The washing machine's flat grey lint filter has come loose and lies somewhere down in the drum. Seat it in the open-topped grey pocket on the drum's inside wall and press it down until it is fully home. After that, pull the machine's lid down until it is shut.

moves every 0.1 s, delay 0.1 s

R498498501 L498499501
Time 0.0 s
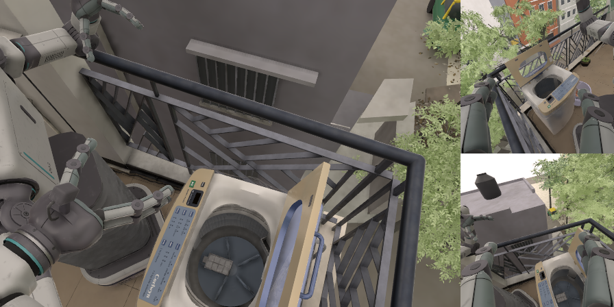C564 R458616296545541579584512446126t500425646i512574647m488574647e422678216 L424653403555538426417530453126t500575645i512426647m488426647e361716470

hold
hold
hold
hold
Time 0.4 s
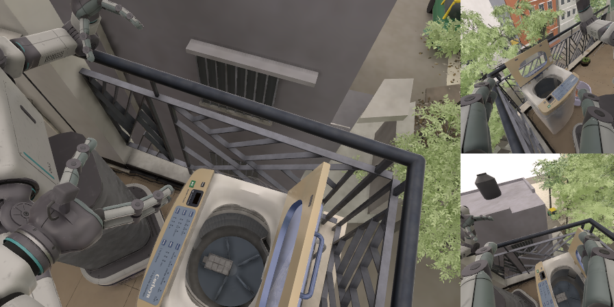C564 R458616296545541579584512446126t500425646i512574647m488574647e422678216 L424653403555538426417529453126t500575645i512426647m488426647e361716470

hold
hold
hold
hold
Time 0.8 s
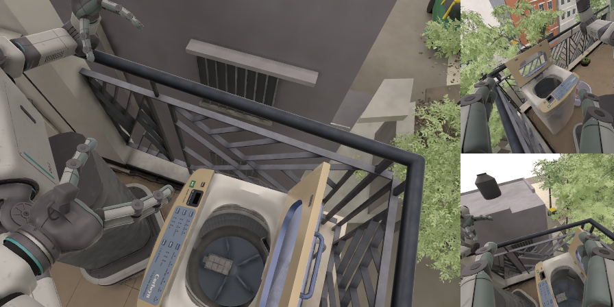C564 R458616296545541579584512446126t500425646i512574647m488574647e422678216 L424653403555538426417529453126t500575645i512426647m488426647e361716470

hold
hold
hold
hold
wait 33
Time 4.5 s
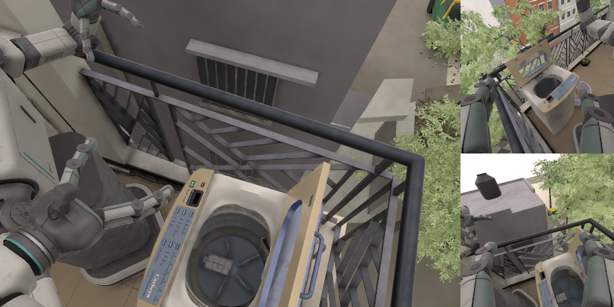C564 R458616296545541579584512446126t500425646i512574647m488574647e422678216 L424653403555538426417529453126t500575645i512426647m488426647e361716470

hold
hold
hold
hold
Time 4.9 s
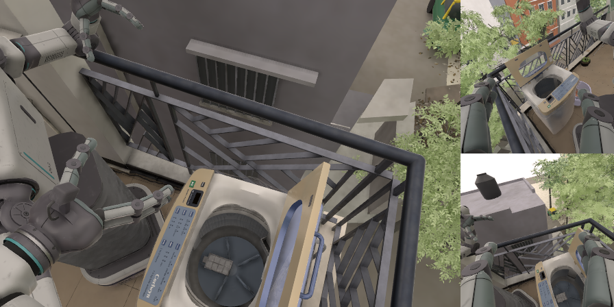C564 R458616296545541579584512446126t500425646i512574647m488574647e422678216 L424653403555538426417529453126t500575645i512426647m488426647e361716470

hold
hold
hold
hold
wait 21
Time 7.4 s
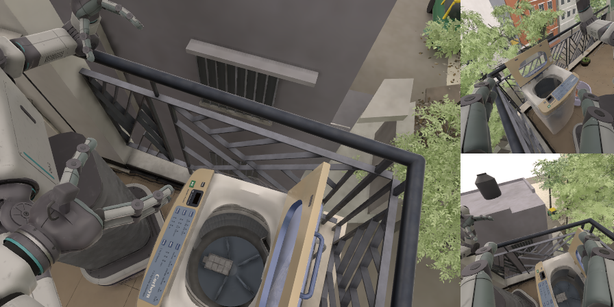C564 R458616296545541579584512446126t500425646i512574647m488574647e422678216 L424653403555538426417529453126t500575645i512426647m488426647e361716470

hold
hold
hold
hold
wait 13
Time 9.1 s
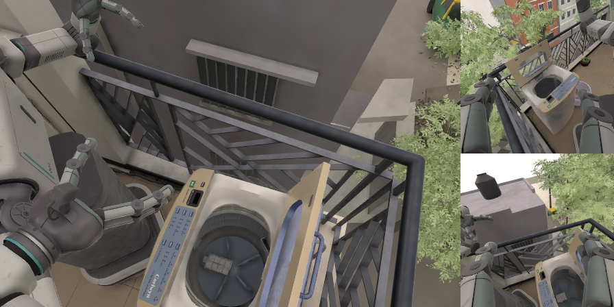C564 R458616296545541579584512446126t500425646i512574647m488574647e422678216 L424653403555538426417529453126t500575645i512426647m488426647e361716470

hold
hold
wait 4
L509493492501502501500
L520487483503504503500
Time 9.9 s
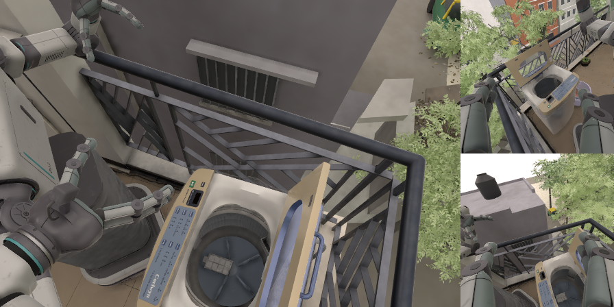C564 R458616296545541579584512446126t500425646i512574647m488574647e422678216 L424652403555539426417529453126t500575645i512426647m488426647e361716470

L529483477504505505500
L533481474504505505500
L533480473504505505500
R497499500 L533479473504505505500e536465476
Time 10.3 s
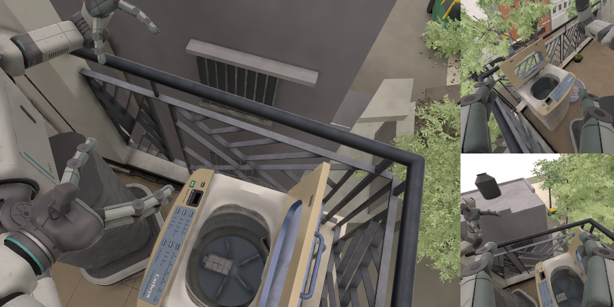C564 R459616296545542579583513446126t500425646i512574647m488574647e422678216 L440644391544548424410525463126t500575645i512426647m488426647e380698464

L533479473504505504500
L533480473504505504500
L533480474504505505500
L532480475504505505500
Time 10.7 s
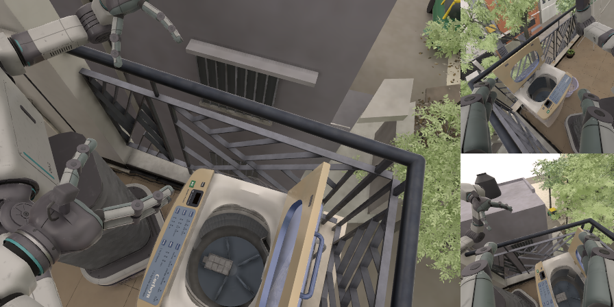C564 R458616296545541579583512446126t500425646i512574647m488574647e422678216 L453637380535555424406520472126t500575645i512426647m488426647e390686455

L527483478503504503500
L520487483502503502500
L509492492501501501500
L501496499
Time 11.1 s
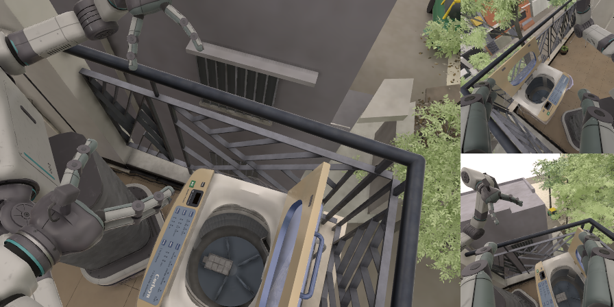C564 R458616296545541579583513446126t500425646i512574647m488574647e422678216 L465631370526561425404515479126t500575645i512426647m488426647e398671443

hold
hold
hold
hold
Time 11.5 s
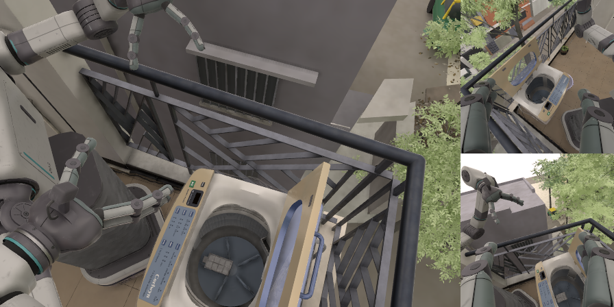C564 R458616296545542579584512446126t500425646i512574647m488574647e422678216 L465631371527561425404516478126t500575645i512426647m488426647e398669442

L498498500
L497497500
hold
hold
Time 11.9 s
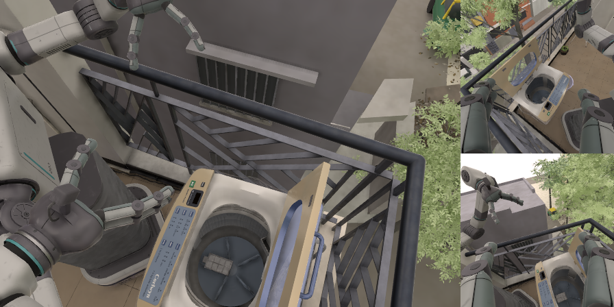C564 R458616296545541579584513446126t500425646i512574647m488574647e422678216 L465631370527561425404516478126t500575645i512426647m488426647e398669442

hold
hold
R498500501 L498500501
R499505501e502507501 L498505501e500503503
R500512501e504514502 L499513502e500509507
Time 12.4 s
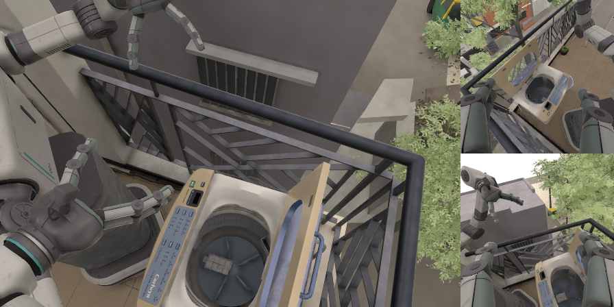C564 R458616296545541579584512446126t500425646i512574647m488574647e422679216 L465631371527561425404516478126t500575645i512426647m488426647e398670443

R500519502e507522504 L500520502e501515509
R500523502e510527506 L501524502e501519509
R499521501e509524505 L500521501e502518507
R498517501e507520504 L497517500e503516506
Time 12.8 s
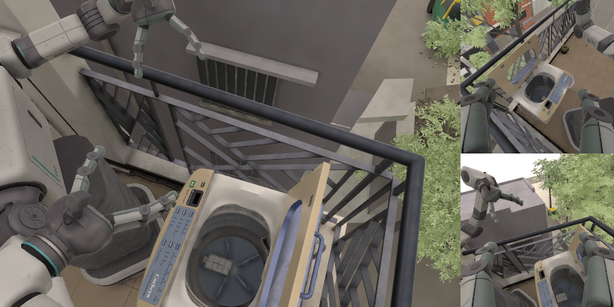C564 R459625297545542579584512446126t500425646i512574647m488574647e425688218 L466640371527561425404516478126t500575645i512426647m488426647e398676446

R497517500e507520503 L496518500500500501500e504518506
R497519500e507522503 L497520500e505520505
R498519501e507522503 L499519501e505520505
R498521501e508523504 L499520501e505521506
